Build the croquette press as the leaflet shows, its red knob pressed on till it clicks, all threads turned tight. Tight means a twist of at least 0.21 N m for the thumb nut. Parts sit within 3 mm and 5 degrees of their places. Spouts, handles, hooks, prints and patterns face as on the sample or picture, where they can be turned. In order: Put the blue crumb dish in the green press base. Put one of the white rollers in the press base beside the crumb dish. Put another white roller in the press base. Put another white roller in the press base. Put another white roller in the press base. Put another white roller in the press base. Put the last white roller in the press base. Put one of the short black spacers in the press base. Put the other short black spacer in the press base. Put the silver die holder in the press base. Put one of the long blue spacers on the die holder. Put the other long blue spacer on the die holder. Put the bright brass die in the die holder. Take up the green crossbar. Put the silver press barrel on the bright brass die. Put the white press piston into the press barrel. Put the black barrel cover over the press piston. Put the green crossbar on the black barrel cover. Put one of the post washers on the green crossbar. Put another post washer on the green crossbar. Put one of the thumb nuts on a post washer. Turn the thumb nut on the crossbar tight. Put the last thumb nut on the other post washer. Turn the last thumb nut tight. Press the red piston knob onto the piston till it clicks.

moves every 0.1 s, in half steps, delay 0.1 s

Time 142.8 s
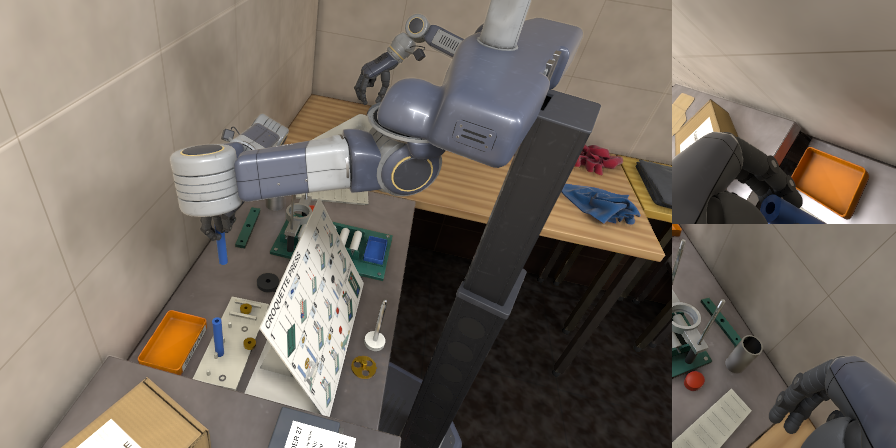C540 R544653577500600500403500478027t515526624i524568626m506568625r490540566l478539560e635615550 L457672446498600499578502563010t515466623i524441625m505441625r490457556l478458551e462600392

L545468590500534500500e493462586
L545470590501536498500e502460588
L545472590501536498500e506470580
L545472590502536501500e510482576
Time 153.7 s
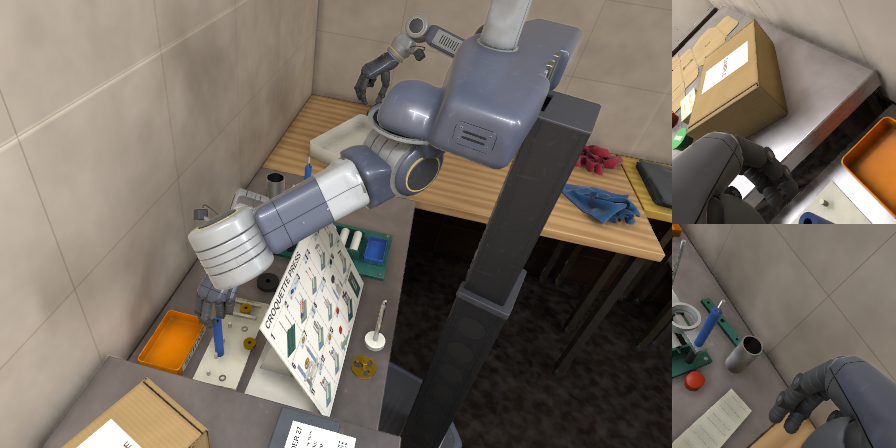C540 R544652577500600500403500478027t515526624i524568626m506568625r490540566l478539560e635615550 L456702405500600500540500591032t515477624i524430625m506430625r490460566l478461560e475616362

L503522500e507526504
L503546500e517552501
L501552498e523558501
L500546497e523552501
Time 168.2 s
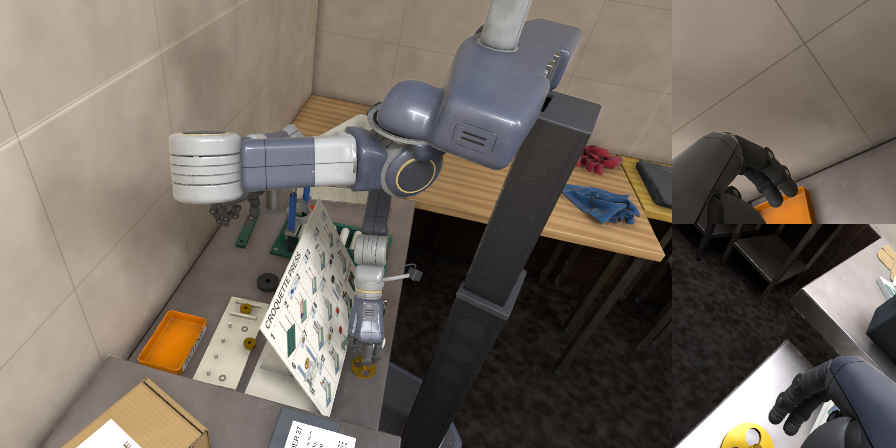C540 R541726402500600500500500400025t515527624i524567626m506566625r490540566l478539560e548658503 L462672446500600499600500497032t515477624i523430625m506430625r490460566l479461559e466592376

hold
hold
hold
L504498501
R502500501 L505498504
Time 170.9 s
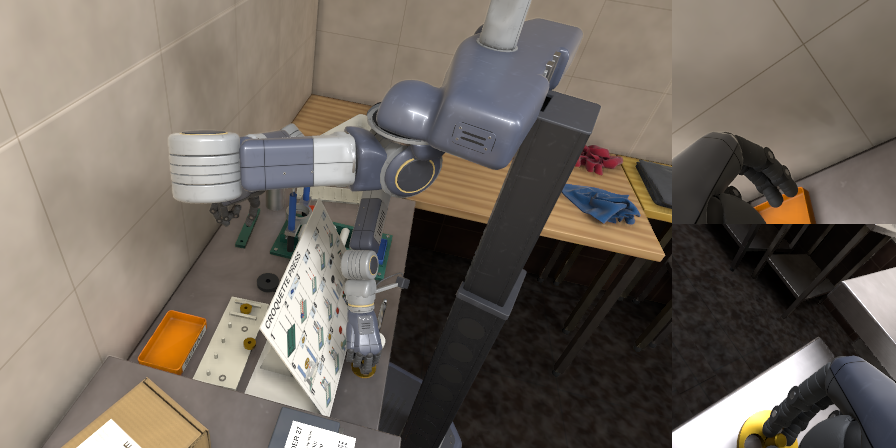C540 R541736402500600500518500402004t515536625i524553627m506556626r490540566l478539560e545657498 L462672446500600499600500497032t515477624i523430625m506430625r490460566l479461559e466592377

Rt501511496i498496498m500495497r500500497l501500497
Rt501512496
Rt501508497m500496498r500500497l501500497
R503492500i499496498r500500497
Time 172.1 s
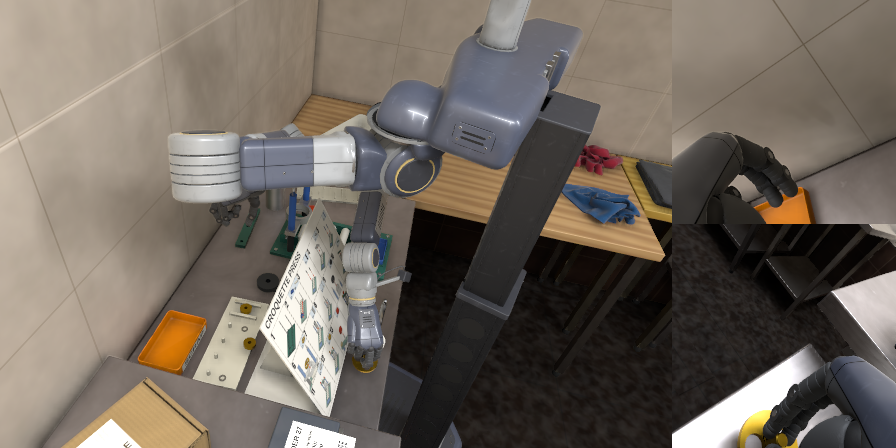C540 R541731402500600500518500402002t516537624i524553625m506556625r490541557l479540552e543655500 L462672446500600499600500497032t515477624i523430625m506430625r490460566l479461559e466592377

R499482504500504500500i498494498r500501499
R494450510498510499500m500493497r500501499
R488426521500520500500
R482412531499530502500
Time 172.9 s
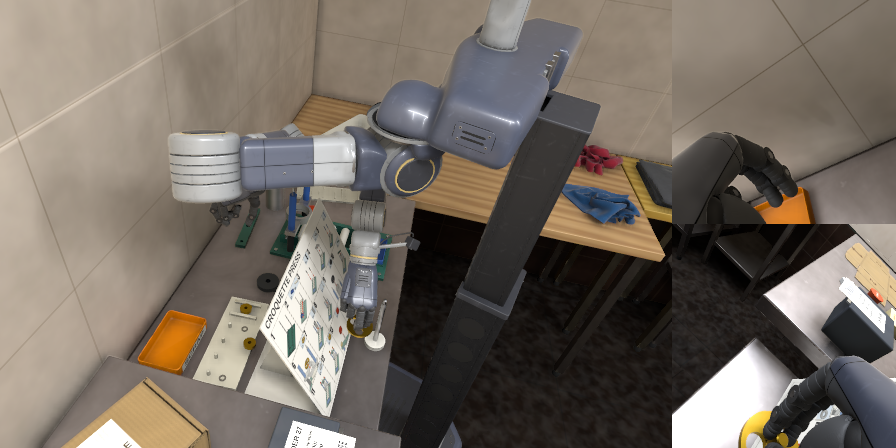C540 R534704412499600499486499401002t516538624i524553625m505556625r490542556l478541551e548654517 L462672446500600500600500497032t515477624i523430625m506430625r490460566l479461559e466592377

R483424564502536501500
R484432575500536500500
R488442583501536498500
R492452590503536500500
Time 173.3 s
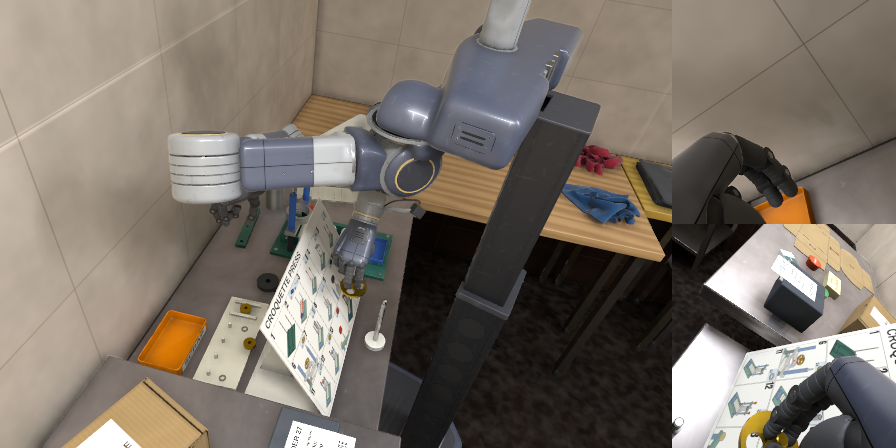C540 R529687427498600499459498409002t516538624i524553625m505556625r490542556l478541551e557654528 L462672446500600500600500497032t515477624i523430625m506430625r490460566l479461559e466592377

R496462596502536501500t500510497i499495498r500501500e559490560
R499472598500536500500e567482564
R502482601501536498500
R503488602503536500500
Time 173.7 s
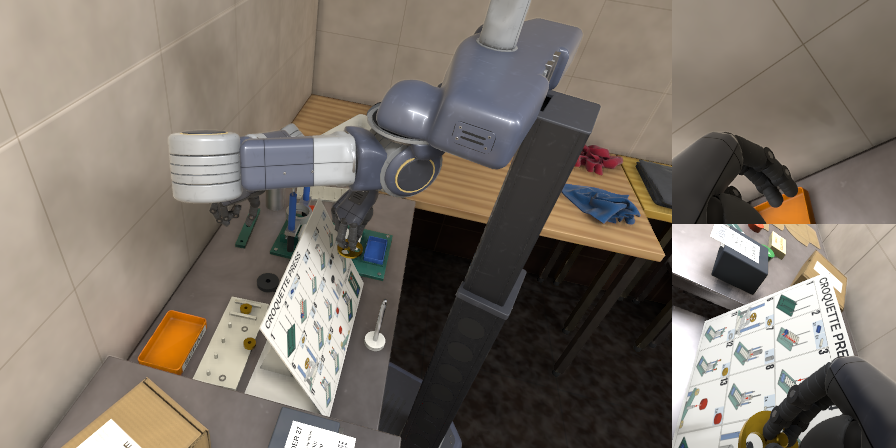C540 R528680448498600499435498424002t516537624i524552625m505556625r490543556l478541551e572651541 L462672446500600500600500497032t515477624i523430625m506430625r490460566l479461559e466592376

R502494603503536500500
R501498605502536501500
R498502602500536500500
R491508602501536498500
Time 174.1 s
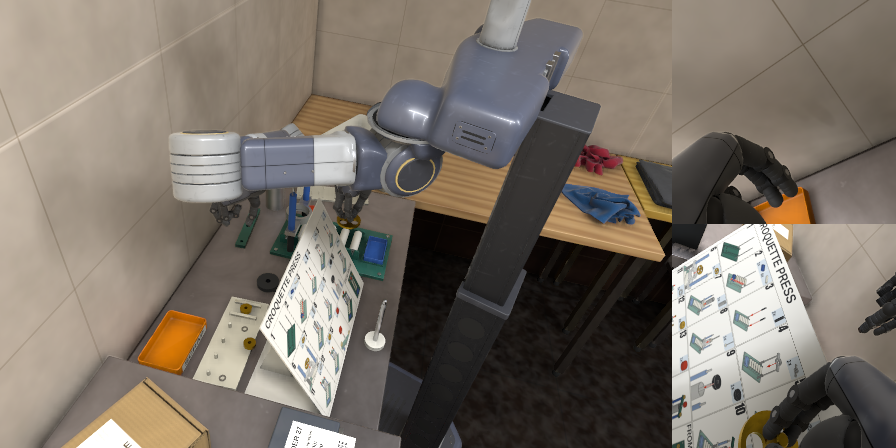C540 R527679474497600500415497448002t516537624i524552625m505556625r490543556l478541551e594644551 L462672446500600500600500497032t515477624i523430625m506430625r490460566l479461559e466592376

R480514598503538500500
R470520595502538501500
R460526589502536501500
R450534578502536501500
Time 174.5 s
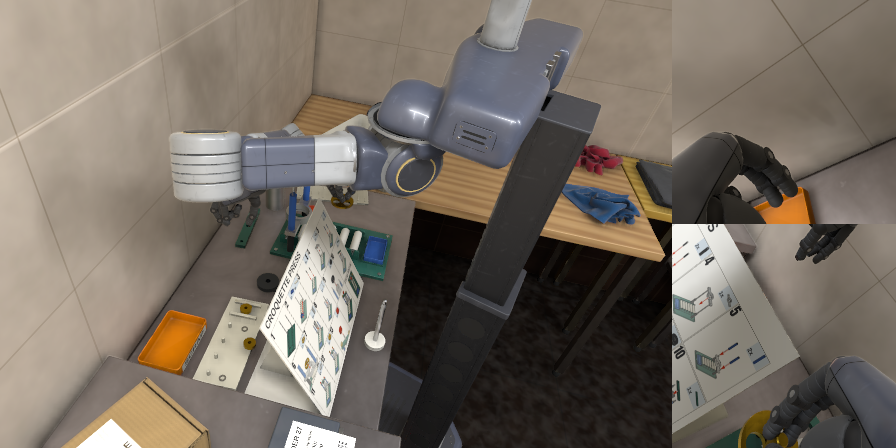C540 R522682493497600501404498471002t516537624i524552625m505556625r490543556l478541551e607640552 L462672446500600499600500497032t515477624i523430625m506430625r490460566l479461559e466592377

R440542565502536501500
R434548554502536501500
R429554545500538500500e457550464
R430562538502538501500e452552457
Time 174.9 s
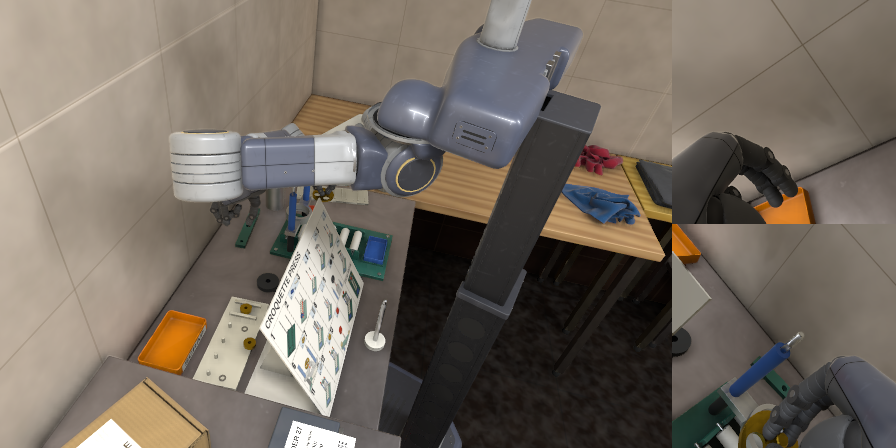C540 R508692508498600502400498499002t515537624i524552625m505556625r490543556l478541551e602650545 L462672446500600499600500497032t515477624i523430625m506430625r490460566l479461559e466592377

R443566528502534501500
R463564516502528501500
R481548507502520501500
hold
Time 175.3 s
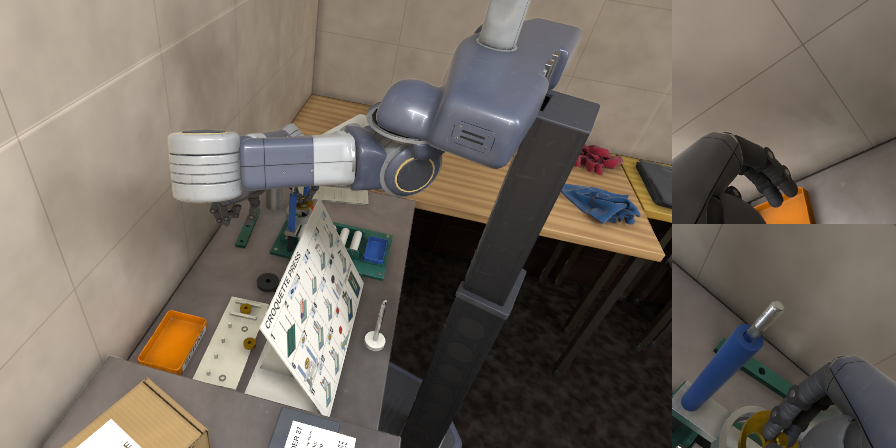C540 R496707514498600503403498524002t515537624i524552625m505556625r490543556l478541551e596659536 L462672446500600499600500497032t515477624i523430625m506430625r490460566l479461559e466592377

R501502498
hold
hold
R503502497502496501500
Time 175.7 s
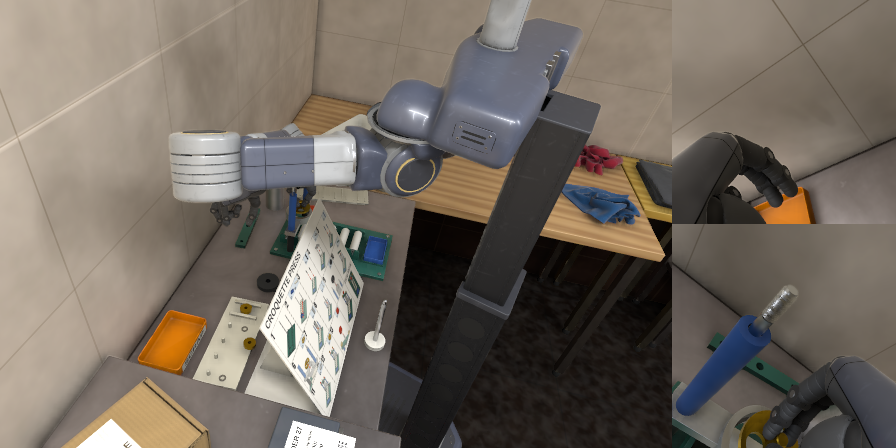C540 R496708514498600503403497524002t515537624i524552625m505556625r490543556l478541551e596659536 L462672446500600499600500497032t515477624i523430625m506430625r490460566l479461559e466592377

R503504497500492503500
R501504498500490503500 L503498500
R503504500500490503500
R503502500500494503500
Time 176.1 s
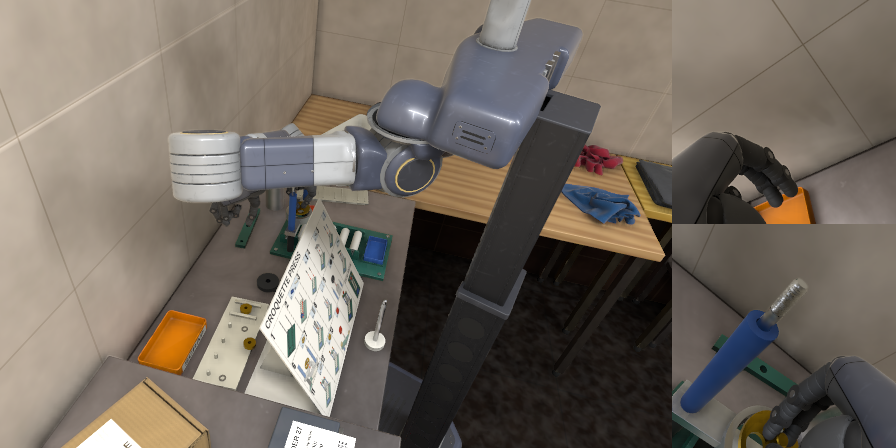C540 R496709513496600504402495518002t515537624i524552625m505556625r490543556l478541551e597658537 L462672446500600499600500497032t515477624i523430625m506430625r490460566l479461559e466592377

hold
R501498498t499511496i499496498m500493496
hold
hold
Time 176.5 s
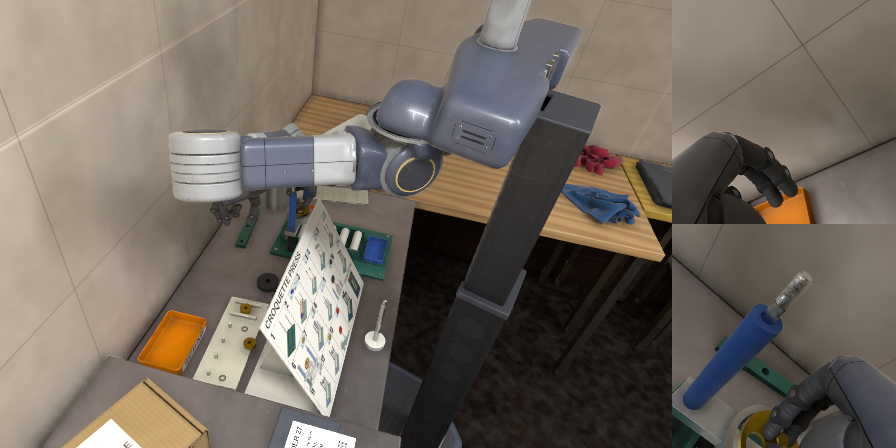C540 R496709513495600504402495517001t515538624i524552625m505556625r490543556l478541551e598657537 L462672446500600499600500497032t515477624i523430625m506430625r490460566l479461559e466592377

hold
R503502500
R501506498500502500500
R501506498
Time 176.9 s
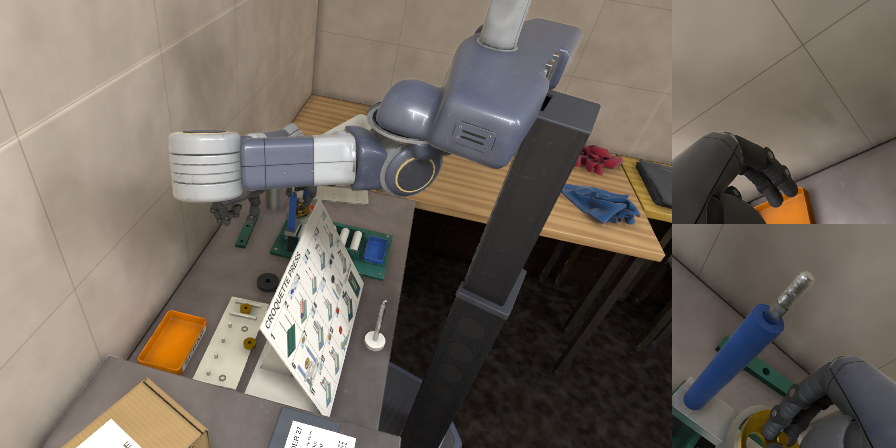C540 R496710513495600504402495517001t515538624i524552625m505556625r490543556l478541551e598658537 L462672446500600499600500497032t515477624i523430625m506430625r490460566l479461559e466592377

R501506498
R503506500
R503508500
hold
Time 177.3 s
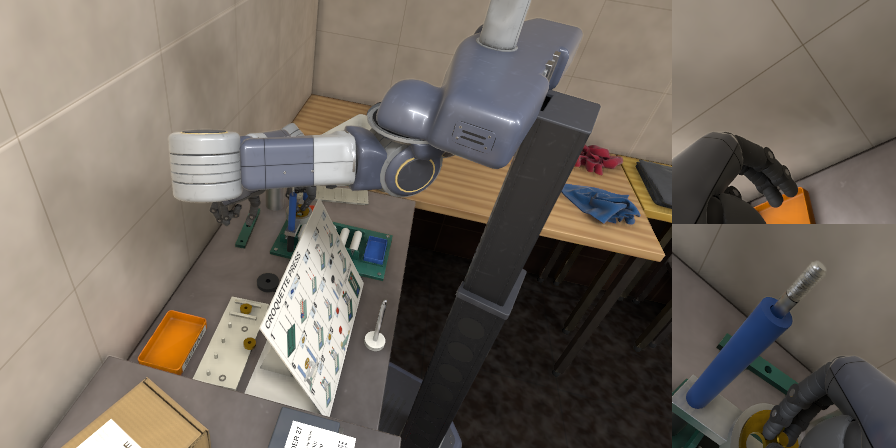C540 R496712513495600504402495518001t515538624i524552625m505556625r490543556l478541551e598658536 L462672446500600499600500497032t515477624i523430625m506430625r490460566l479461559e466592377

hold
hold
R503504500
R503510500
R503512500499502502500
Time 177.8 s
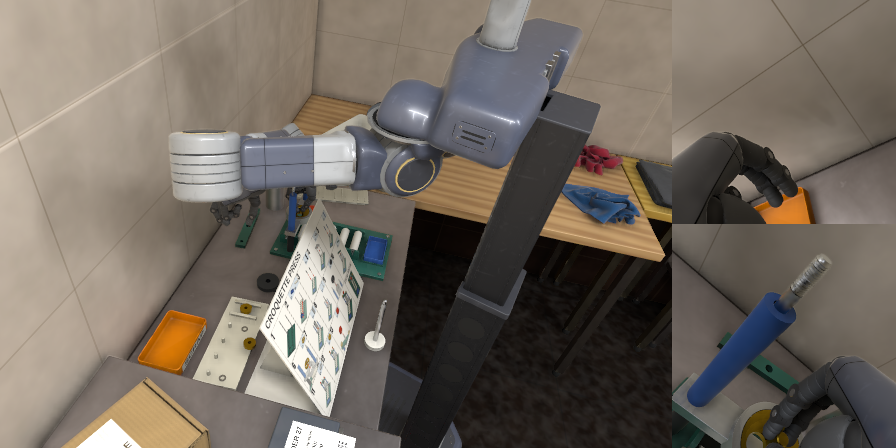C540 R496713513495600504402495518001t515538624i524552625m505556625r490543556l478541551e598659536 L462672446500600499600500497032t515477624i523430625m506430625r490460566l479461559e466592377

R503510500
R503506500
hold
hold
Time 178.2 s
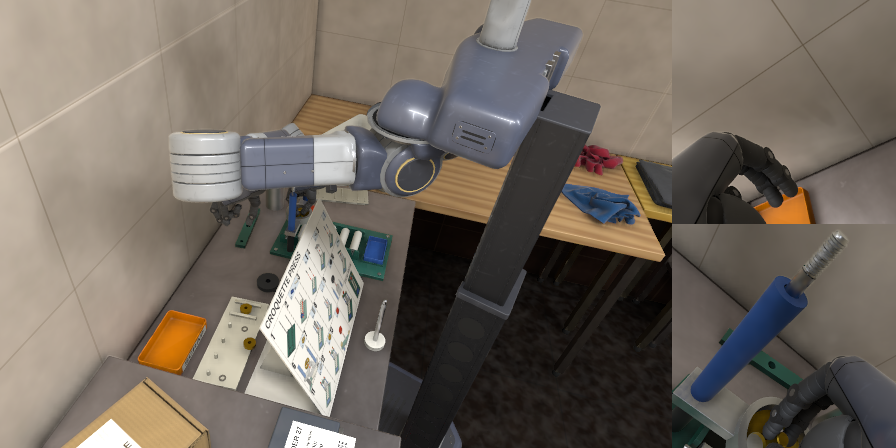C540 R496715513495600503402494519001t515538624i524552625m505556625r490543556l478541551e598659535 L462672446500600499600500497032t515477624i523430625m506430625r490460566l479461559e466592377

R501498498t500508497i499498499m500494497
Rt500503499i500499500m500498499
Rt500499500i500501500m500501500
R503494500t500498500i500502500m500502500
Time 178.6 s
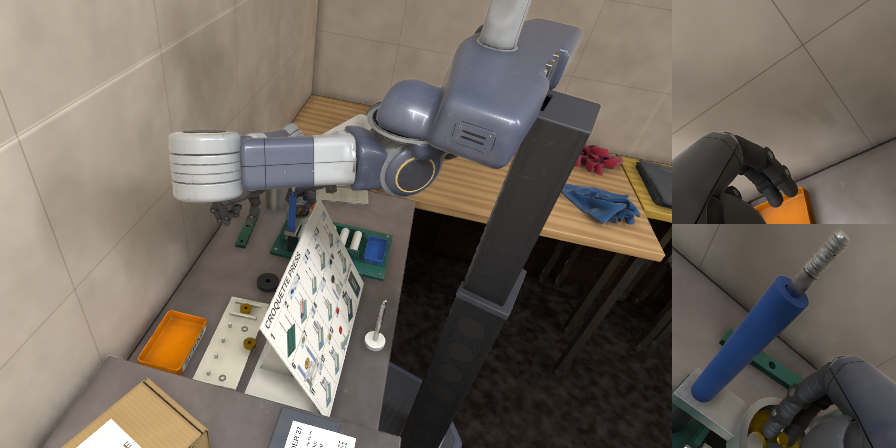C540 R496715513495600503402494519003t515537624i524553625m505557625r490543556l478541551e598659535 L462672446500600499600500497032t515477624i523430625m506430625r490460566l479461559e466592377

R503474500t500497500i500503500m500503500
R500454500t500496500i500504500m500504500
R486446501501500498500t500488500i500514500m500511500r500499502l500499501e472486521
R468448504503498497500t500484500i500519500m500515500r500498506l500498505
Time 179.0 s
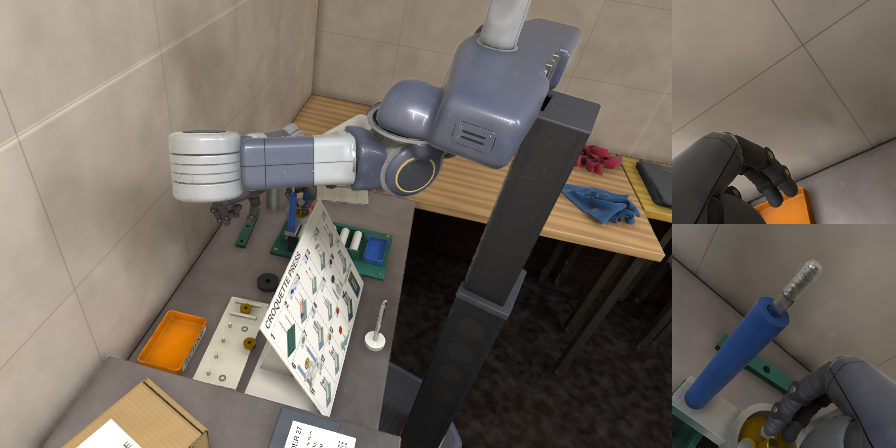C540 R495708513495600503402494519011t515533624i524557625m505562625r490543556l478541551e596657537 L462672446500600499600500497032t515477624i523430625m506430625r490460566l479461559e466592377

R440466510504498495500r500499504l500499504
R419490516504498495500t500493500m501506500
R412510518504496495500r500500502l501500502e405472514
R414526519504496495500e407470508
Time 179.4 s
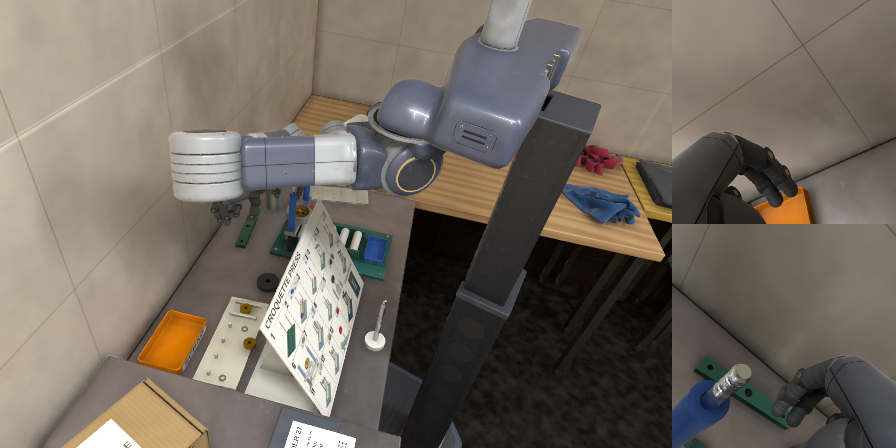C540 R478703517499600506401498516042t515518624i524575625m506575625r490541561l478540556e577653541 L462672446500600499600500497032t515477624i523430625m506430625r490460566l479461559e466592377

R416540516505498497500r500500502l500500502e410474492
R422550513504498498500r500500502l500500502
R438564508504498498500r500500502
R456578505505498497500r500500502
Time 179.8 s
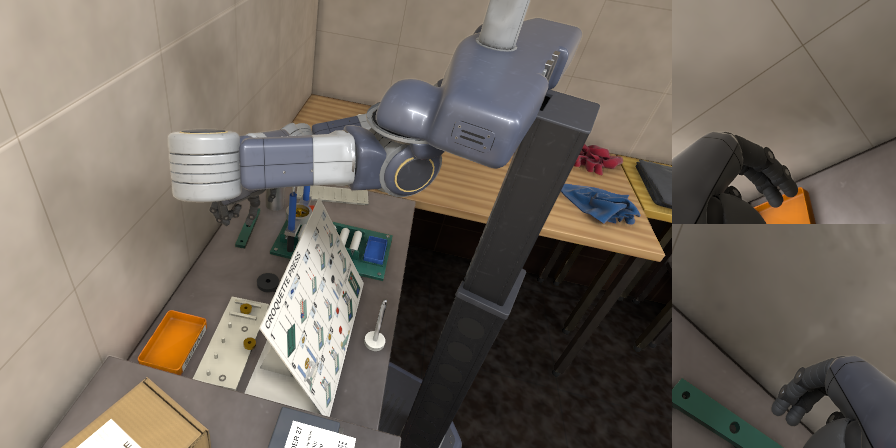C540 R461714519503600509401501514043t515518624i524575625m506575625r490541564l478540558e559648537 L462672446500600499600500497032t515477624i523430625m506430625r490460566l479461559e466592377

R476574504505498497500r500499501l500500501
R492560504503498500500r500499501
R502536504r500499501
R505512504
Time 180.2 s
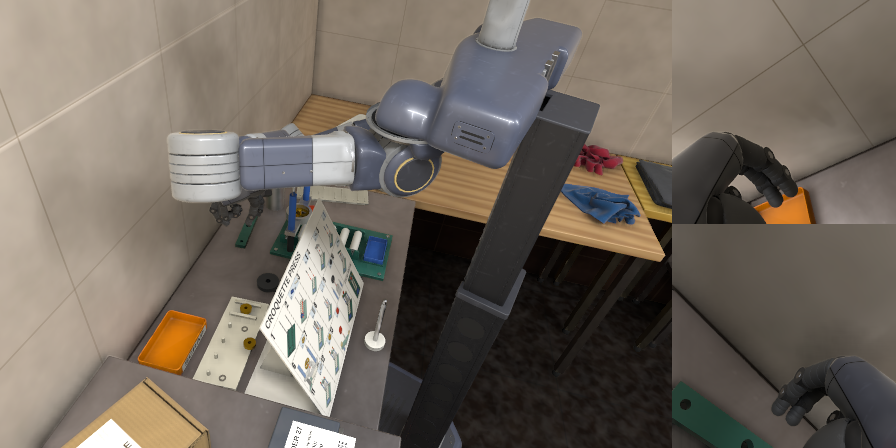C540 R457727520505599511401503513043t515518624i524575625m506575625r490540566l478540559e553649531 L462672446500600499600500497032t515477624i523430625m506430625r490460566l479461559e466592377

Rl501499500
hold
R503502500
R502516501
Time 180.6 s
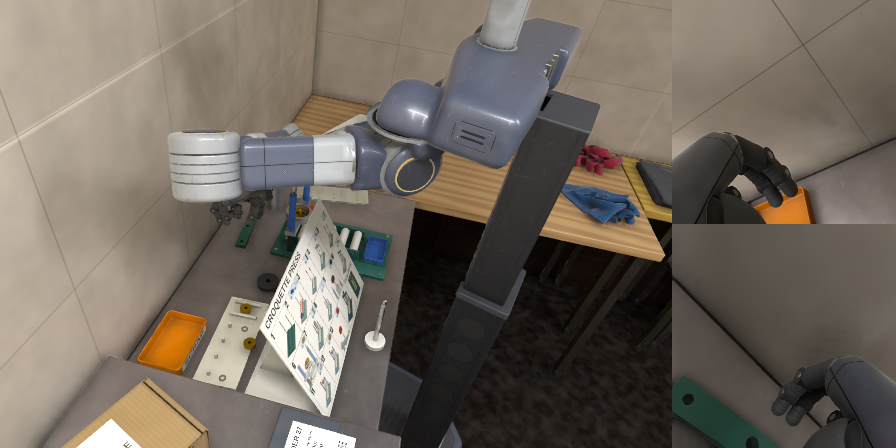C540 R457727520504599511401502513043t515518624i524575625m506575625r490540566l479539559e553649531 L462672446500600499600500497032t515477624i523430625m506430625r490460566l479461559e466592377

R500532500
R500538500e481498482
R503534500
R503526500
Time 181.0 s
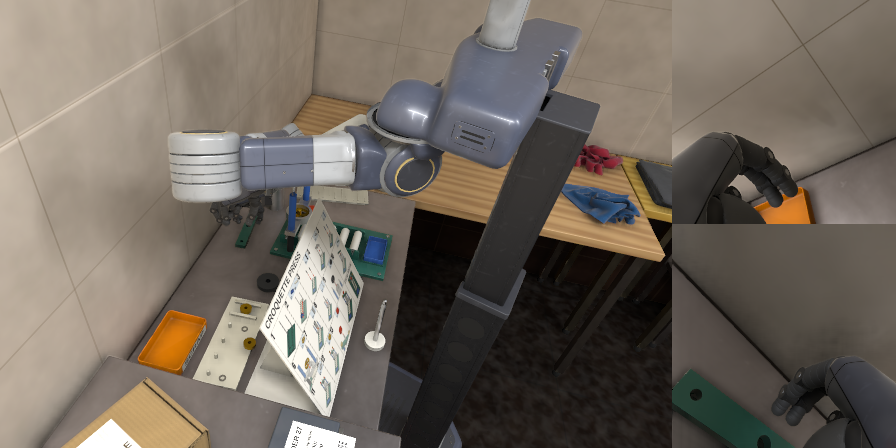C540 R457734520504599511401503513043t515518624i524575625m506575625r490540566l479539559e550650527 L462672446500600499600500497032t515477624i523430625m506430625r490460566l479461559e466592377

R504518498
R504508501
hold
R504502501501500498500i499501501
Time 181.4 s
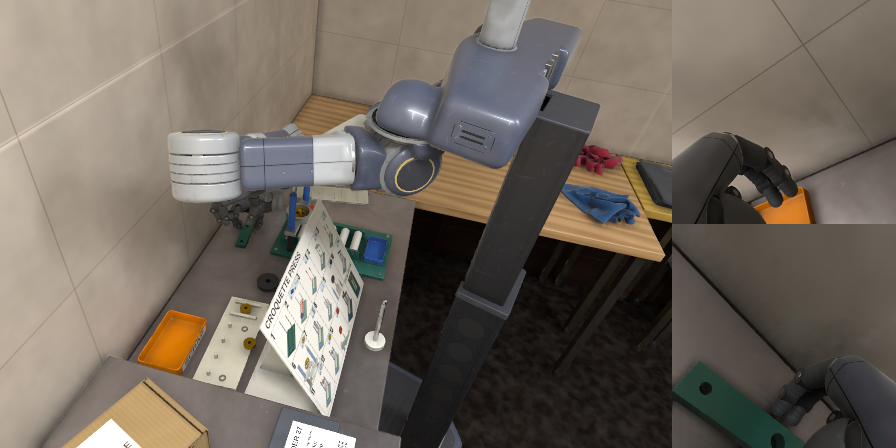C540 R457737520504599511401502513042t515518624i524575625m506575625r490540566l479539559e550650526 L462672446500600500600500497032t515477624i523430625m506430625r490460566l479461559e466592377

hold
hold
Rt500504500i500497500m500496500
Ri500495500m500495500
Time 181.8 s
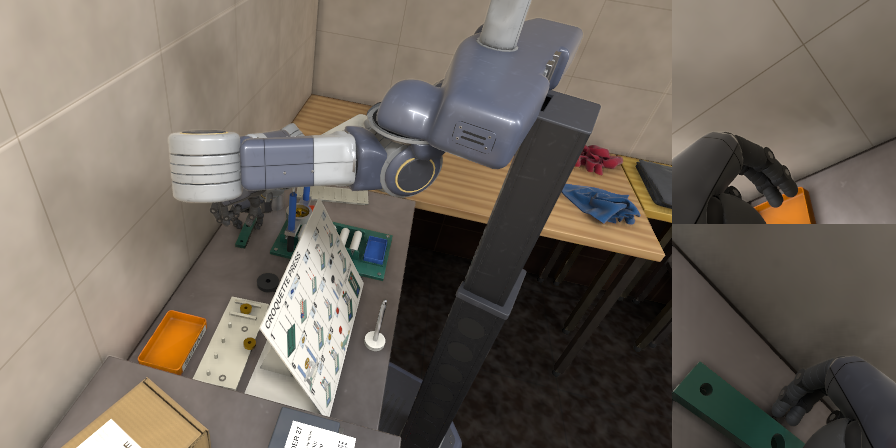C540 R456737520504599511401502513042t515518624i523574625m506575625r490540566l479539559e549650526 L462672446500600500600500497032t515477624i523430625m506430625r490460566l479461559e466592377

Rt500504500m500495500
Rt500504500i500495500m500495500
Ri500495500m500495500
Rt500503500i500494500m500495500
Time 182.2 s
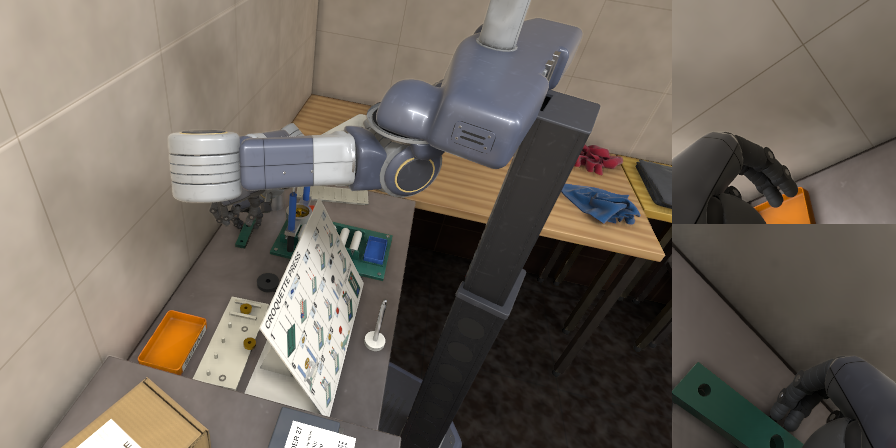C540 R456737520504599512401502513031t515523624i524571626m506568625r490540566l479539559e549650526 L462672446500600499600500497032t515477624i523430625m506430625r490460566l479461559e466592377

Rt500503500i500494500m500495500
Rt500498501i500494500m500500499
Rt500498500i500494499m500501499
Rt500504499i500498499m500498499
